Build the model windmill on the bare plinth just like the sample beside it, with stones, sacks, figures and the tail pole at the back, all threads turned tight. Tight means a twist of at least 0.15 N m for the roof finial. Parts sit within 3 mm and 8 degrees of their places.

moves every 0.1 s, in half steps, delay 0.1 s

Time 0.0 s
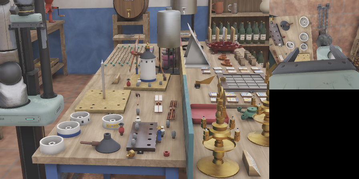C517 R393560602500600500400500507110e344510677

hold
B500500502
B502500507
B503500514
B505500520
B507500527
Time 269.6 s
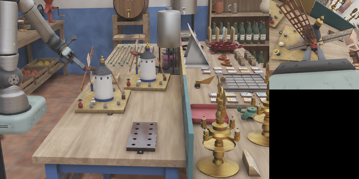C517 R431609705574558466499450413021e356511670

hold
hold
R502500500
hold
hold
hold
R500500500
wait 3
R500500500500500500513
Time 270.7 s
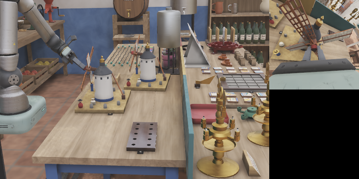C517 R431609705574558466499450413021e356511670

hold
hold
hold
R496496502
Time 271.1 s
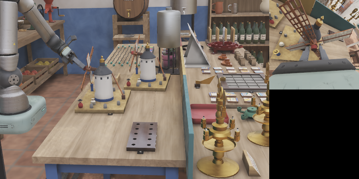C517 R431609705574558466499450413034e356511670

R476480511
R457460521
R449436524
R453420523
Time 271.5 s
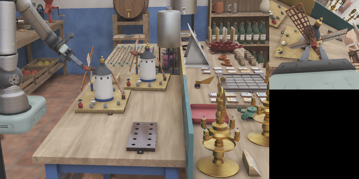C517 R426604708574558466499450413034e352510667

R460410517
R468410514
R472422513
R476442511
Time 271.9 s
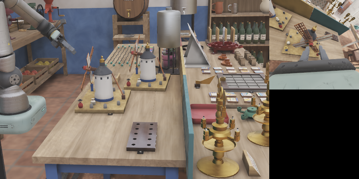C517 R417585712574558466499451413034e341510658

R487470507
hold
hold
hold
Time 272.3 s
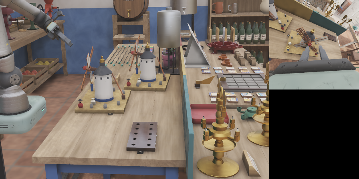C517 R414578713574558466499450413034e338510655

hold
hold
hold
hold
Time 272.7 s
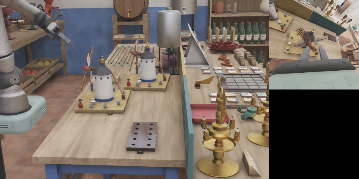C517 R414578713574558466499450413034e338510655

hold
hold
hold
hold
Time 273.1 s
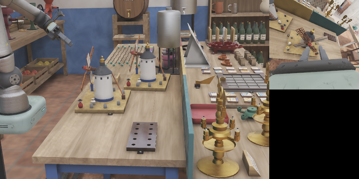C517 R414578713574558466499450413034e338510655

done
